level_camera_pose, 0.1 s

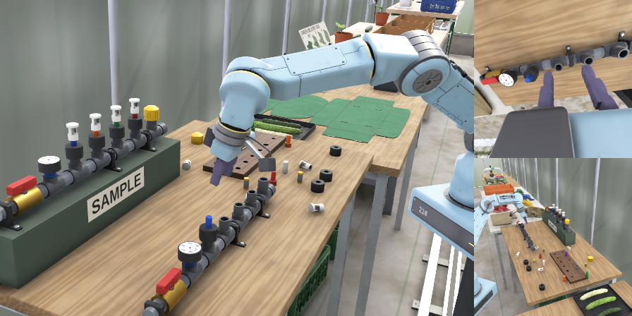R -17 414 921, -24 96 11, 44 1 90, 41. Base. Camera 571, 2 37 93, 100 -5 0
R496603480476596511544501590041 B500500500

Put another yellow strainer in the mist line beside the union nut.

R499605494481598509543500590041
